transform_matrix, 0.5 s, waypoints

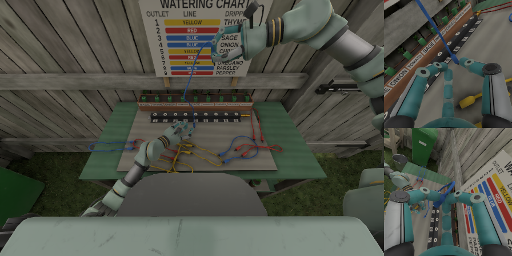R 532 -64 455, 20 91 -38, 98 -21 1, 7, tips 0 -24 131, 5 -1 132, -5 -1 131. L 528 30 81, 75 -62 -25, -63 -78 2, 17, tips 0 34 146, 8 -4 147, -7 -3 146. Base. Head 0 53. Camera 100 -2 636, 60 0 -80, 0 -100 0
right matrix: 0.074 0.977 0.200 0.532 0.368 -0.213 0.905 -0.064 0.927 0.007 -0.375 0.455; gripper: 0.007; thumb: 0.000 -0.024 0.131; index: 0.005 -0.001 0.132; middle: -0.005 -0.001 0.131
left matrix: 0.211 -0.631 0.747 0.528 -0.142 -0.775 -0.615 0.030 0.967 0.024 -0.253 0.081; gripper: 0.017; thumb: 0.000 0.034 0.146; index: 0.008 -0.004 0.147; middle: -0.007 -0.003 0.146
base: 0.000 0.000 0.000
head: -0.002 0.921

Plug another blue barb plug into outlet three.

right matrix: 0.073 0.977 0.200 0.532 0.369 -0.213 0.905 -0.064 0.926 0.008 -0.376 0.456; gripper: 0.021; thumb: 0.000 -0.011 0.123; index: -0.020 -0.011 0.105; middle: 0.019 -0.011 0.106
left matrix: 0.212 -0.631 0.747 0.532 -0.141 -0.776 -0.615 0.027 0.967 0.025 -0.253 0.077; gripper: 0.016; index: 0.007 -0.004 0.146; middle: -0.006 -0.003 0.145
head: 0.000 0.920
